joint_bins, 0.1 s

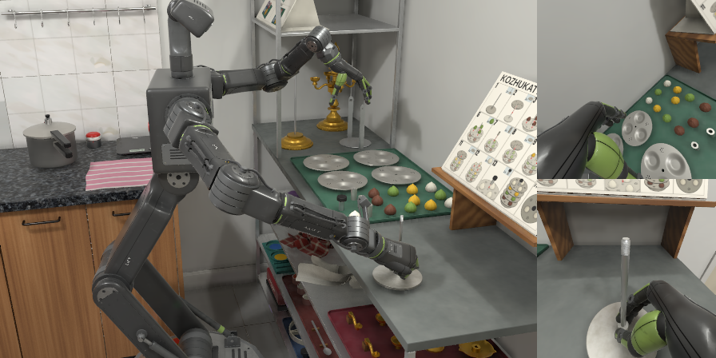R joints 61 70 -85 76 123 -19 2, 557 -412 34, 18 54 -82, 97 -25 5, 7, tips 15 31 124, 24 51 124, 7 56 125, -10 43 56, -22 42 50. L joints 84 35 -53 101 57 -103 50, 540 163 312, 0 0 -100, -100 0 0, 96, tips 15 12 123, 21 -106 124, 4 -106 125, -13 -107 122, -28 -104 102. Torso joints 456. Base. Camera 139 -1693 800, 7 93 -37, 100 -8 -1

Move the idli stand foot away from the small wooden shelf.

133 130 125 132 123 127 135 0 128 128 128 128 128 128 128 128 128 128 128 128 128 128 128 128 128 128 128 128 128 128 255 128 128 128 128 128 128 128 128 128 128 128 128 128 128 128 128 128 128 128
